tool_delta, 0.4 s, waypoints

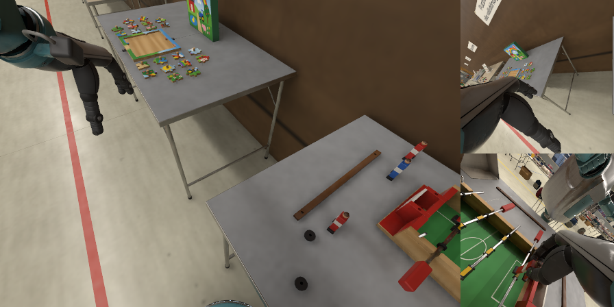R 544 412 172, 1 100 -1, -85 0 -52, 13, tips 15 32 124, 21 59 125, 5 60 125. L -214 237 306, 0 100 -3, -8 -3 -100, 96, tips 15 12 123, 21 -106 124, 4 -106 125. Base. Camera 556, 0 77 63, 100 0 0

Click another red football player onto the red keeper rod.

R500500524500503503487t501514496i499490496m499496499 L500500500 B500500500
